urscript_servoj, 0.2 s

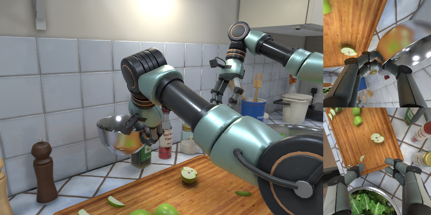R joints 48 -14 65 15 -113 35, 607 -33 243, -7 39 -92, 94 -29 -19, 47, tips 0 -38 146, 12 26 147, -12 26 147. L joints 26 12 86 -148 83 18, 654 234 184, 48 -35 -81, 87 35 36, 0, tips 0 7 144, 12 -5 146, -12 -3 145. Torso joints 900. Camera 173 573 410, 75 -61 -24, -63 -78 1
servoj([0.8297, -0.2385, 1.1431, 0.2646, -1.9715, 0.6162]) # right
rq_move(161) # right
set_thumb([0.000, -0.038, 0.146]) # right
set_index([0.012, 0.026, 0.147]) # right
set_middle([-0.012, 0.026, 0.147]) # right
servoj([0.4592, 0.2073, 1.5035, -2.5761, 1.4422, 0.3137]) # left
rq_move(255) # left
set_thumb([0.000, 0.007, 0.144]) # left
set_index([0.012, -0.005, 0.146]) # left
set_middle([-0.012, -0.003, 0.145]) # left
set_torso([0.900])

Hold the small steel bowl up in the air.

servoj([0.8156, -0.2276, 1.1478, 0.3590, -1.9607, 1.0191]) # right
rq_move(186) # right
set_thumb([0.000, -0.026, 0.146]) # right
set_index([0.012, 0.024, 0.147]) # right
set_middle([-0.012, 0.024, 0.147]) # right
servoj([0.4214, 0.1812, 1.5872, -2.5623, 1.5077, 0.2718]) # left
set_thumb([0.000, -0.021, 0.124]) # left
set_index([0.012, 0.020, 0.131]) # left
set_middle([-0.012, 0.017, 0.134]) # left
